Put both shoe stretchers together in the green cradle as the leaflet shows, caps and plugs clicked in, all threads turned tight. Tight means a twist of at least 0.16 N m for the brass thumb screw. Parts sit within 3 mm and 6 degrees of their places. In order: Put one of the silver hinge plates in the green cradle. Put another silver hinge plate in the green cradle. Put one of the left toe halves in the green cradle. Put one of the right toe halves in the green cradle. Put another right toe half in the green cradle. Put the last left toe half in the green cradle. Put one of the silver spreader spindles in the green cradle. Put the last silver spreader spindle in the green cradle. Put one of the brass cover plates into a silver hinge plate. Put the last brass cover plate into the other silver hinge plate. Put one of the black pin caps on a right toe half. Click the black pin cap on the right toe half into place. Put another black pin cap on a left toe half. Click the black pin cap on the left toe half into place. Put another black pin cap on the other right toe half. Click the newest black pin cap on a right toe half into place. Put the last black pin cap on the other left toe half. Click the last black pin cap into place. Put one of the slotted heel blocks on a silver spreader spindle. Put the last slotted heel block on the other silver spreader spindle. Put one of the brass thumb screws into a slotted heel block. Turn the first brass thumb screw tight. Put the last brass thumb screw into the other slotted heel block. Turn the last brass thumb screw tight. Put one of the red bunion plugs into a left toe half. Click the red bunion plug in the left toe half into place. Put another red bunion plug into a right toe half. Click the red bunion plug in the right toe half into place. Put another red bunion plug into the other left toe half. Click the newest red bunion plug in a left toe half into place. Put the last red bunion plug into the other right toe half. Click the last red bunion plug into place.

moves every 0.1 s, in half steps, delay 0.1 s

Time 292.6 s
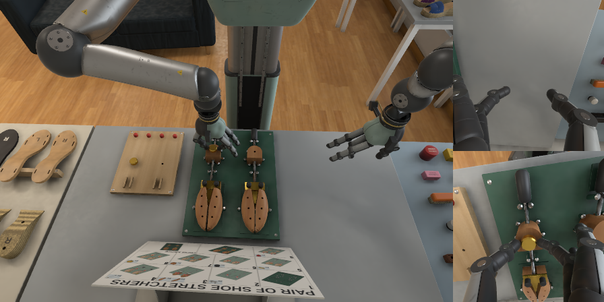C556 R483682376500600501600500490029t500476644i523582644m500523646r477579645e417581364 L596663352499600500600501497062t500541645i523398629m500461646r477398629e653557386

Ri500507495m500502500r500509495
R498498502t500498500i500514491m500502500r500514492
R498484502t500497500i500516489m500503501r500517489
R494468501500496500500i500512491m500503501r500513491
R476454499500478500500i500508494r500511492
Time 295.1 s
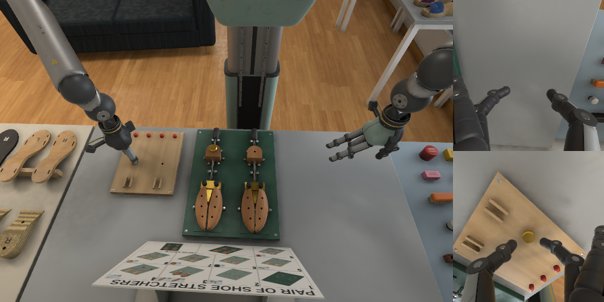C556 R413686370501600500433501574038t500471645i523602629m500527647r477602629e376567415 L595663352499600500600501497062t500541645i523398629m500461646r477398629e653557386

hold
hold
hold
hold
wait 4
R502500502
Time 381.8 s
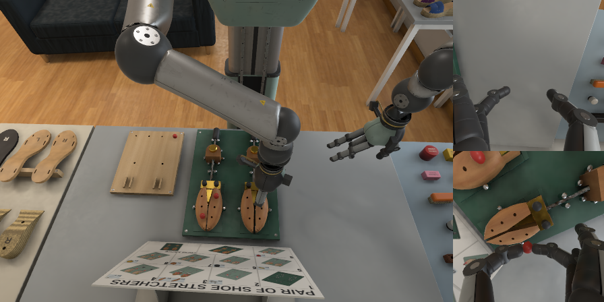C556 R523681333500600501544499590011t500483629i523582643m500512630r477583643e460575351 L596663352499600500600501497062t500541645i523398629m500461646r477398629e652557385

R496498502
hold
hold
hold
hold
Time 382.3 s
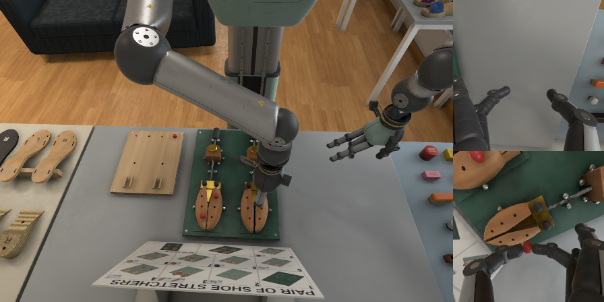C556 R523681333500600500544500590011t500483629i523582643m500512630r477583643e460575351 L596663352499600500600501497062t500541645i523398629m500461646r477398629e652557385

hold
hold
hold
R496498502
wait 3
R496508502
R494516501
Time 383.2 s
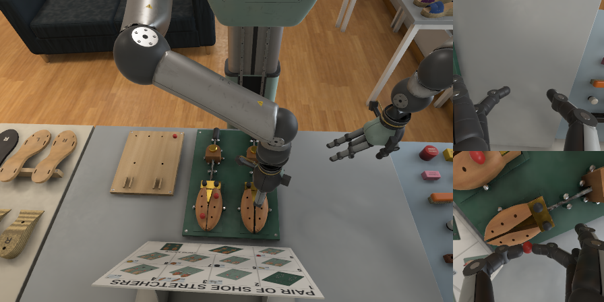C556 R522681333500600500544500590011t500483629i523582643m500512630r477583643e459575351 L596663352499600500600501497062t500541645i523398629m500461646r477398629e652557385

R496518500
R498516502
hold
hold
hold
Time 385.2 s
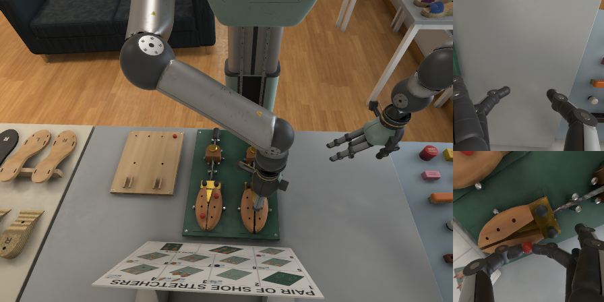C556 R522687332500600500544500590011t500483629i523582643m500512630r477583643e460579351 L596663352499600500600501497062t500541645i523398629m500461646r477398629e652557385

R498502502m500501500
Rt500499500
Rt500499500m500501500
R498498502t500498500m500501500
R498490502t500495500m500505500
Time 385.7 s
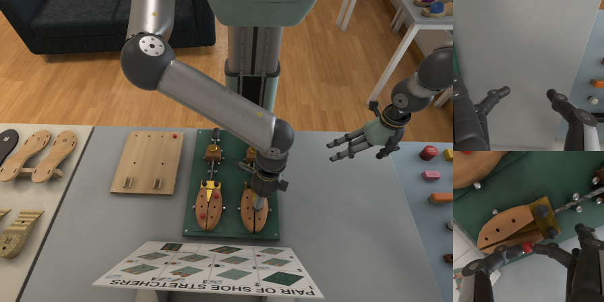C556 R522688332500600500544500590015t500481629i523582643m500514630r477583643e461579351 L596663352499600500600501497062t500541645i523398629m500461646r477398629e652557385

R498480502
R499476504t500497500i500508496r500507496
R499478504502500500500t500499500i500512493m500503500r500513492
Rt500501500i500513491r500516490
R498494502i500512491r500512491
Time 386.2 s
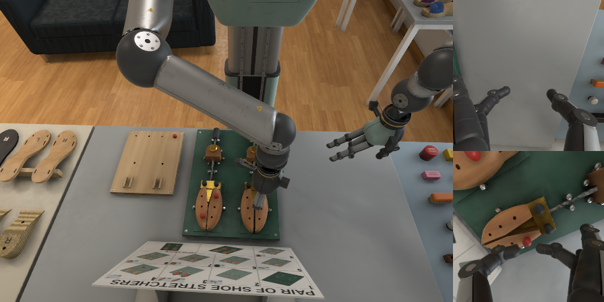C556 R522683332501600501544499590024t500478628i523592637m500519630r477594636e460577351 L596663352499600500600501497062t500541645i523398629m500461646r477398629e652557385

Ri500509493r500508494
Ri500506495r500503497
Ri500504497r500504496
hold
Rr500504496
Rr500504496
hold
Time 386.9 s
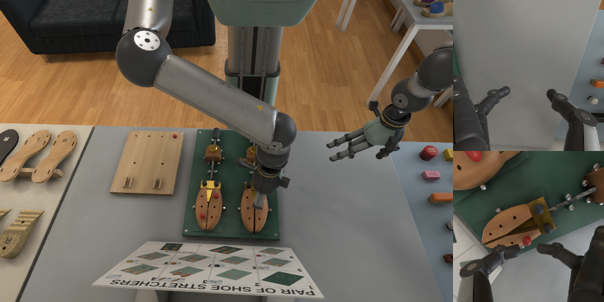C556 R522683333501600501544499590023t500479628i523603629m500520630r477599632e460577351 L596663352499600500600501497062t500541645i523398629m500461646r477398629e652557385

hold
Rt500503500m500497500r500504497
R496500502498498500500t500505500m500495500
hold
R498498502500500500500m500495500
Rt500503500m500495500
Rm500495500
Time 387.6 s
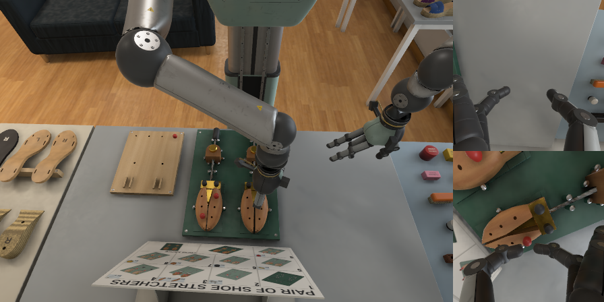C556 R522683333500600501543499590012t500483629i523603629m500514630r477603629e460577351 L596663352499600500600501497062t500541645i523398629m500461646r477398629e652557385

Rt500503500m500495500
R498500502t500504500m500495500
R498506502t500504500m500495500
R496514502t500504500m500495500
R496516502t500504500
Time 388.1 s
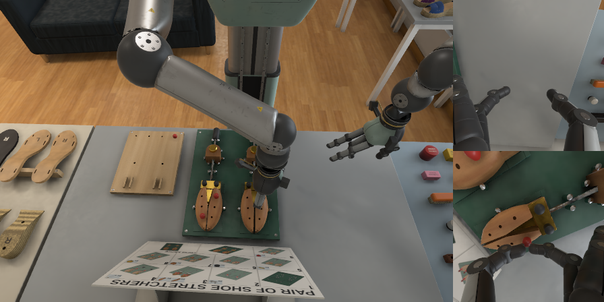C556 R522685333500600501543499590001t500488629i523603629m500506631r477603629e460578351 L596663352499600500600501497062t500541645i523398629m500461646r477398629e652557385

R498516502t500504500
R498524502
R498528502
hold
R499526504
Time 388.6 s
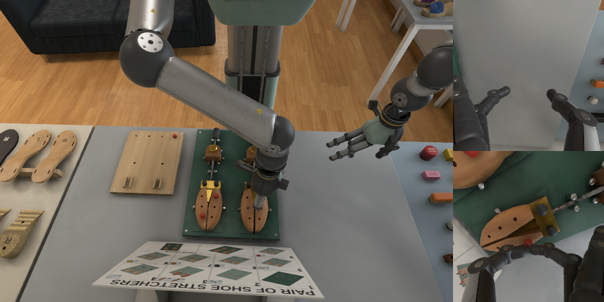C556 R522686332501600500543500590001t500489627i523603629m500508629r477603629e461579351 L596663353499600499600501497062t500541645i523398629m500461646r477398629e652557385

Rm500497502
Rt500502502m500501502
R499522506t500497502
R499506506t500495502m500503502e506498499
R495486511t500491503m500508503
R475466525500502500500t500489503m500512503
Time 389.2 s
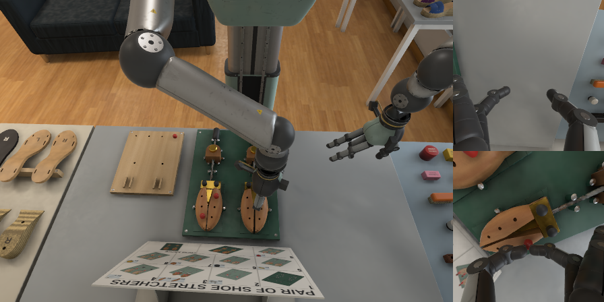C556 R522685333500600501543499590007t500486627i523603629m500511629r477603629e460577351 L596663352499600500600501497062t500541645i523398629m500461646r477398629e652557385

R449454545m500510501
R422468568500504500500t500494501
R407488580500504500500
R400498585500504500500t500498500
R402502585502504500500e406494526
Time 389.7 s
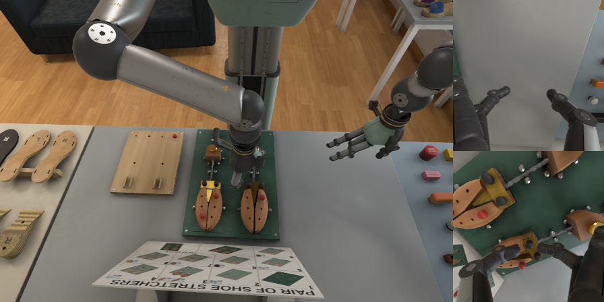C556 R501679350500600500546500589025t500478629i523603629m500521630r477603629e436574354 L595663353499600500600501497062t500541645i523398629m500461646r477398629e652557385

R402502587502506500500e407498534
R402500587e406500542
R402500587500504500500e405502550
R402500585500506500500e406498558
R400502585
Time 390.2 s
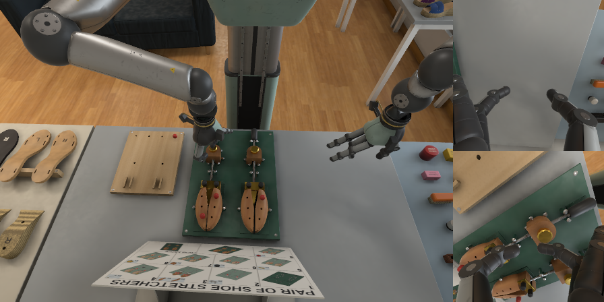C556 R475679374501600500551499586026t500477629i523603629m500521630r477603629e410573367 L596663353499600500600501497062t500541645i523398629m500461646r477398629e653557386

R402500585502504500500
R400500587502506502500e393512614
R405504582500504502500
R420524570500504500500e419510631
R440542554e449514609
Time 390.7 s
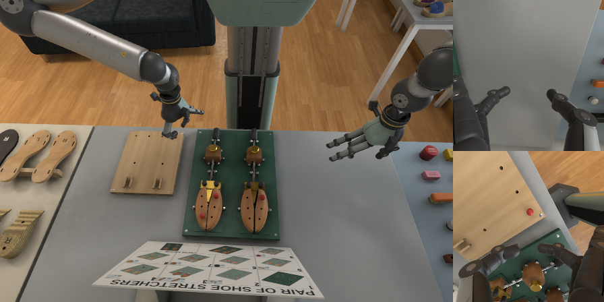C556 R450681396501600501554499584026t500477629i523603629m500521630r477603629e383575399 L595663353499600500600501497062t500541645i523398629m500461646r477398629e652557385

R465544530e477516561
R487536510500500502500
R498522500
hold
hold
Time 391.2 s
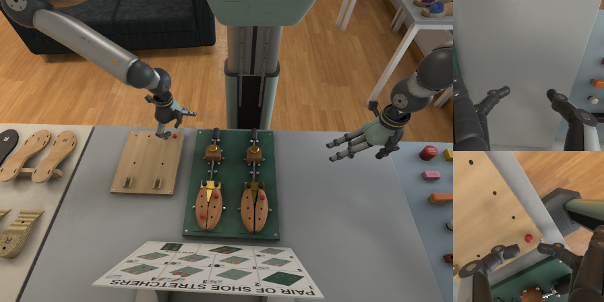C556 R446689399500600501555499584026t500477629i523603629m500521630r477603629e381578406 L596663352499600500600501497062t500541645i523398629m500461646r477398629e652557385

R500498504
hold
hold
hold
hold
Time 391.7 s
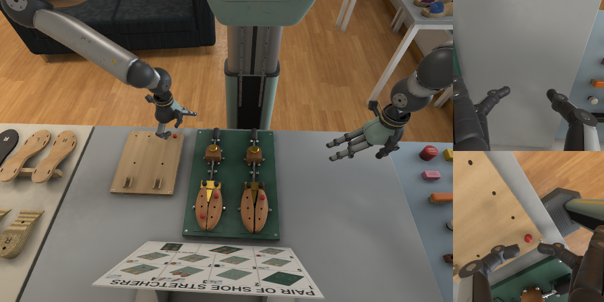C556 R446689400501600501555499584026t500477629i523603629m500521630r477603629e381578406 L595663352499600500600501497062t500541645i523398629m500461646r477398629e652557385

hold
hold
R502500502
hold
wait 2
R500510502
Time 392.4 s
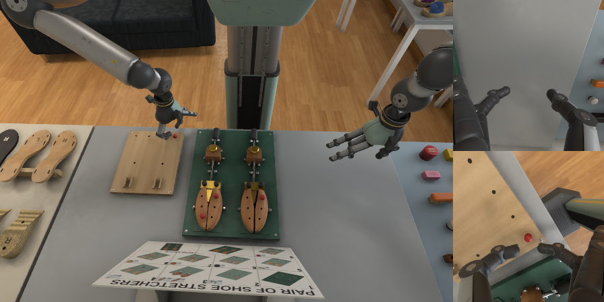C556 R446689399501600501555499584026t500477629i523603629m500521630r477603629e381578405 L596663352499600500600501497062t500541645i523398629m500461646r477398629e652557385

R502522502
R502528502
R502530502
R500526502
R498522502
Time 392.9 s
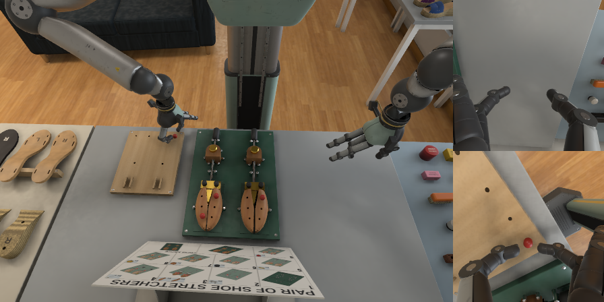C556 R447696399500600501555499584026t500477629i523603629m500521630r477603629e383582404 L596663352499600500600501497062t500541645i523398629m500461646r477398629e652557385

hold
R500504502m500500501
Rt500500501
hold
Rm500500502
Rt500500502
Rm500501502
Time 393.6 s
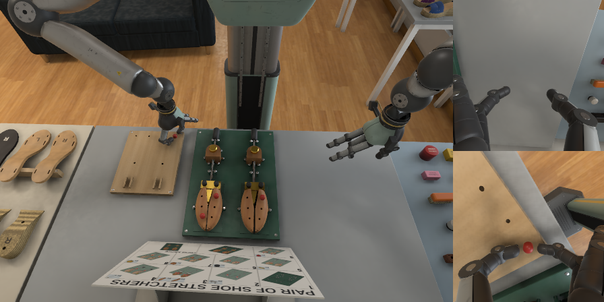C556 R447697399500600501555499584025t500477629i523603629m500521630r477603629e383583404 L596663353499600500600501497062t500541645i523398629m500461646r477398629e652557385

Rm500501502
Rm500501502
hold
Rt500501501m500499501
R498502502t500504501m500496501
hold
R498500502t500504500m500495500
Rt500503500m500495500
Rt500503500m500495500
Rt500503500m500495500
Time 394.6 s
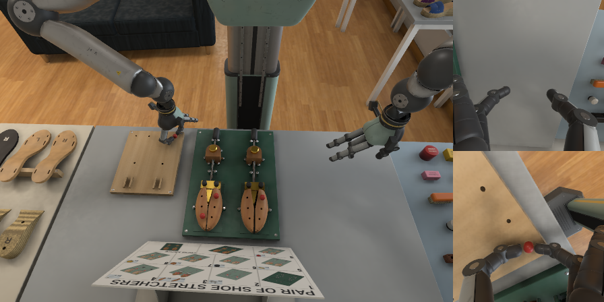C556 R446697399501600501555499584015t500482629i523603629m500515630r477603629e382583404 L596663352499600500600501497062t500541645i523398629m500461646r477398629e652557385

Rt500503500m500500501
Rt500500499m500499499
Rt500501498i500497502m500496497r500496503
Ri500494505m500495497r500494505
Rt500502499i500494505m500494498r500494505
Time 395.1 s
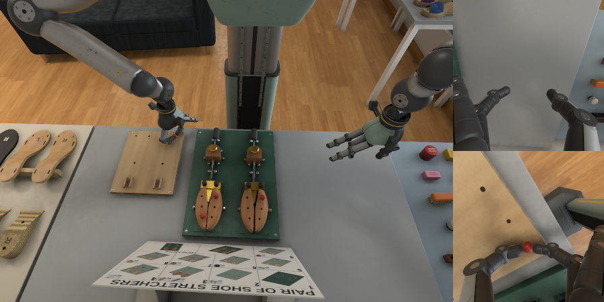C556 R446697399501600501555499584013t500483628i523601631m500513630r477601631e382583404 L596663352499600500600501497062t500541645i523398629m500461646r477398629e652557385

R500498502i500494505m500495499r500494505
R500484502t500503499i500494505m500496499r500494505
R500468502i500493505m500496498r500493505
R500454500t500504499m500495498r500494504
R502444498500502498500
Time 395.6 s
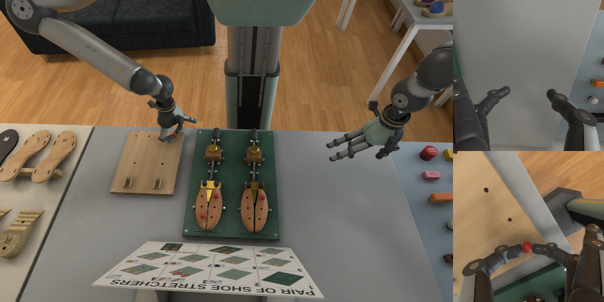C556 R446693399501600501555499584012t500483628i523592638m500512630r477591638e381580405 L595663352499600500600501497062t500541645i523398629m500461646r477398629e652557385

R513438488500506498500i500497502r500497502
R521436477500510500500i500497502r500497502e515478460
R541448455500516502500e534488419
R556462433500524502500e552496399
R572478415500532500500e571498388
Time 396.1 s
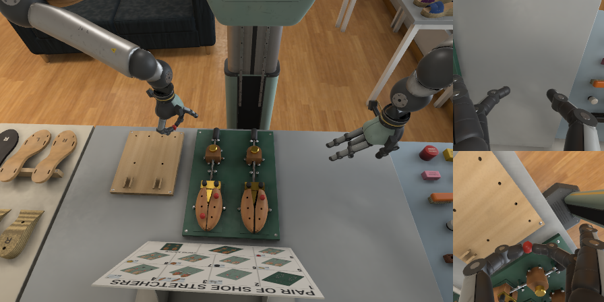C556 R453678392501600501563499578011t500483629i523587641m500512630r477587641e386575392 L595663353499600500600501497062t500541645i523398629m500461646r477398629e652557385

R579492408500536500500
R581498407500536500500
R580498410500536500500
R576498410500536500500
R577498408500536500500e583494437
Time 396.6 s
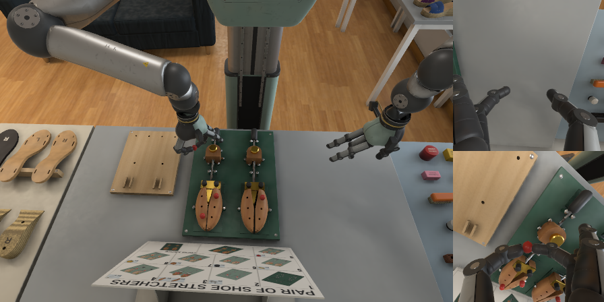C556 R474676366501600501585499553011t500483629i523587641m500512630r477586641e408576368 L596663352499600500600501497062t500541645i523398629m500461646r477398629e652557385

R577498408500536500500e589476439
R577498408498536500500e588484449
R577498408498536500500e584500461
R577498408498536498500e591506467
R575498408498536498500
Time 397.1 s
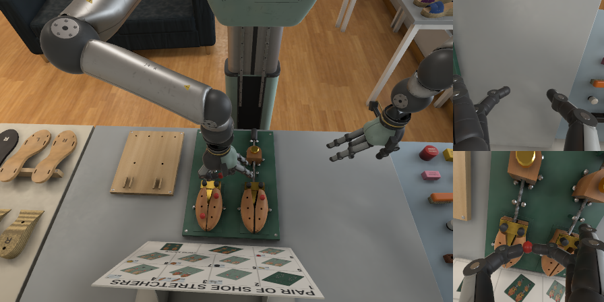C556 R495676339500600501598500521011t500483629i523587641m500512630r477586641e433574355 L596663352499600500600501497062t500541645i523398629m500461646r477398629e652557385

R574498410498534500500
R563510422500530500500
R549522440500524498500
R526530467498514498500
R507528489
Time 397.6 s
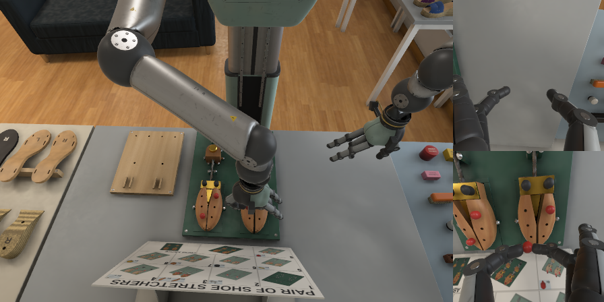C556 R513679317501600502600500493011t500483629i523587641m500512630r477586641e455578351 L596663352499600500600501497062t500541645i523398629m500461646r477398629e652557385

R496518502498500500500
hold
hold
hold
hold
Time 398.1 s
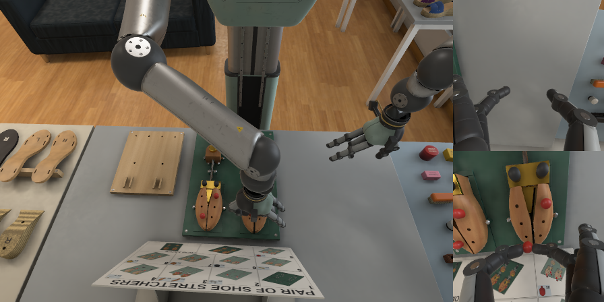C556 R513683317500600501600500492011t500483629i523587641m500512630r477586641e456580352 L596663352499600500600501497062t500541645i523398629m500461646r477398629e652557385

hold
hold
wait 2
R496498502
hold
hold
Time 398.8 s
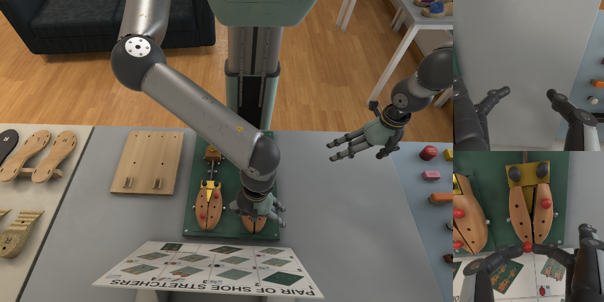C556 R513683317500600501600500492011t500483629i523587641m500512630r477586641e456580352 L596663352499600500600501497062t500541645i523398629m500461646r477398629e652557385

hold
R494506503
R492514501
R492518501
R494516503
R496510502
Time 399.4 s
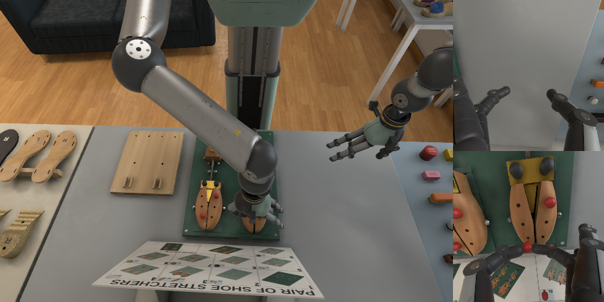C556 R512686317500600501600500492011t500483629i523587641m500512630r477586641e456582352 L596663352499600500600501497062t500541645i523398629m500461646r477398629e652557385

hold
hold
hold
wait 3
R498502502
R498508502
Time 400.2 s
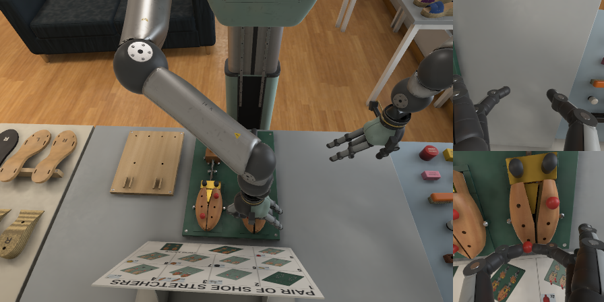C556 R512687317500600501600500492011t500483629i523587641m500512630r477586641e456582352 L596663352499600500600501497062t500541645i523398629m500461646r477398629e652557385

R500510502
R500508502
R498506502
hold
hold
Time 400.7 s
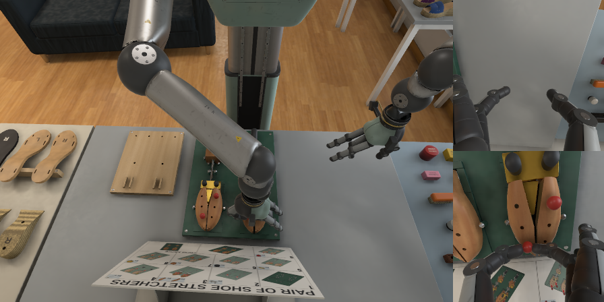C556 R512690316500600501600500492011t500483629i523587641m500512630r477586641e457584353 L596663352499600500600501497062t500541645i523398629m500461646r477398629e652557385

hold
hold
R500500502
R502502502
hold
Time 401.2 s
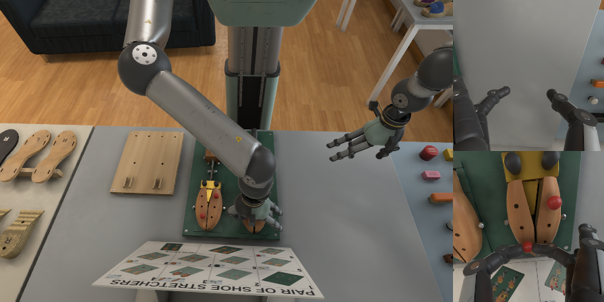C556 R512690316500600501600500492011t500483629i523587641m500512630r477586641e458584353 L596663352499600500600501497062t500541645i523398629m500461646r477398629e652557385

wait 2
Rt500501500m500497499
Rt500500499m500499500
Rt500499500m500501500
hold
Rt500499500m500501500
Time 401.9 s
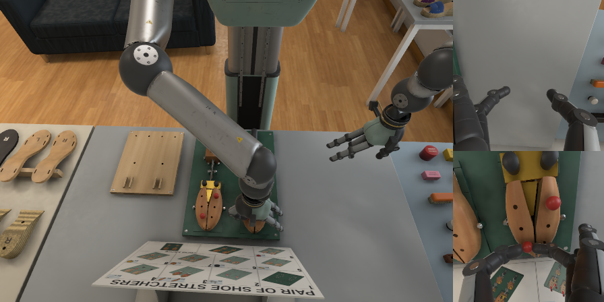C556 R512690316500600501600500492013t500482629i523587641m500513631r477586641e458584353 L596663352499600500600501497062t500541645i523398629m500461646r477398629e652557385

Rt500498500m500501500
R498490502t500494500i500501499m500506499r500501499
R498480502t500495500i500508494r500508494
R497476504t500497500i500511493m500505500r500511492
R497480506t500501500i500512491r500513491
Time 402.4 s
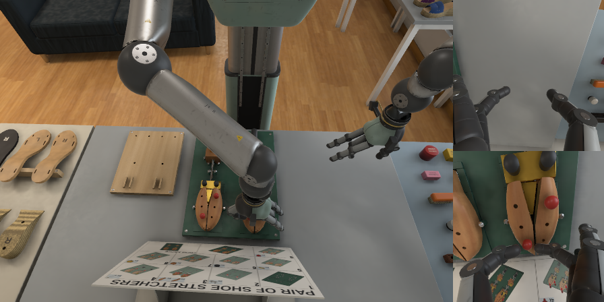C556 R512687316500600501600500492023t500478629i523590639m500518630r477590639e457582352 L596663352499600500600501497062t500541645i523398629m500461646r477398629e652557385

R497488504t500501500i500509493r500509493
Ri500506495r500506495
R498498502
Rr500502498
Ri500501499
